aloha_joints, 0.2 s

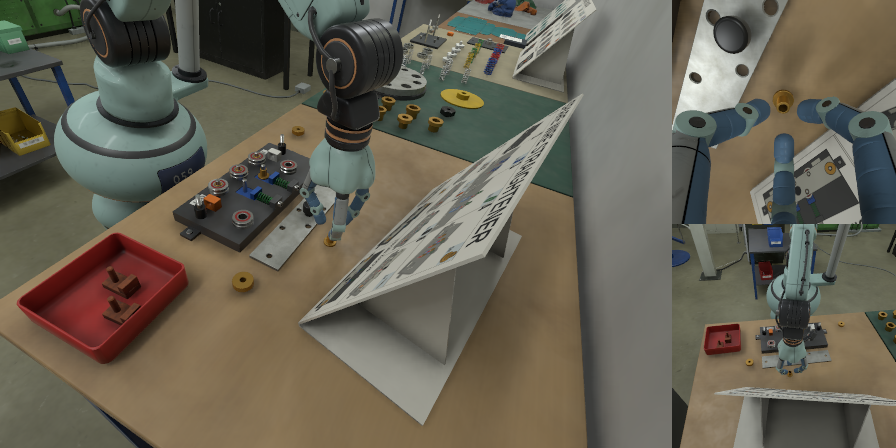R joints 13 26 90 3 55 -15, 504 -118 48, 0 0 -100, 100 1 0, 27, tips 0 -21 147, 18 10 146, -19 11 147. Torso joints 224. Base. Camera 650 -495 423, -26 68 -68, 88 45 12
[0.225, 0.454, 1.569, 0.044, 0.952, -0.253, 0.19, 0.000, -0.021, 0.147, 0.018, 0.010, 0.146, -0.019, 0.011, 0.147, 0.224, 0.000, 0.000, 0.000]

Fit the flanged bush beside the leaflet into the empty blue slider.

[0.223, 0.475, 1.581, 0.045, 0.918, -0.255, 0.19, 0.000, -0.022, 0.147, 0.019, 0.011, 0.147, -0.019, 0.011, 0.147, 0.224, 0.000, 0.000, 0.000]
